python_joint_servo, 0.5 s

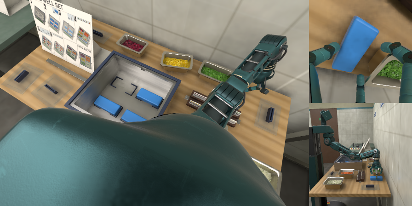R joints 15 55 54 -28 -101 -111, 617 -169 54, 0 21 -98, 3 98 21, 90, tips 0 -54 153, 46 26 153, -46 27 152. Torso joints 573. Base. Camera 82 29 645, 35 20 -91, 49 -87 0
arm.servo_j([0.268, 0.962, 0.947, -0.483, -1.762, -1.944])
arm.gripper.move(0.090)
arm.move_thumb(0.000, -0.054, 0.153)
arm.move_index(0.046, 0.026, 0.153)
arm.move_middle(-0.046, 0.027, 0.152)
torso.move(0.573)
base.move(0.000, 0.000, 0.000)

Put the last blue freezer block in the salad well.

arm.servo_j([0.269, 0.938, 0.887, -0.477, -1.685, -1.904])
arm.gripper.move(0.091)
arm.move_middle(-0.047, 0.026, 0.152)
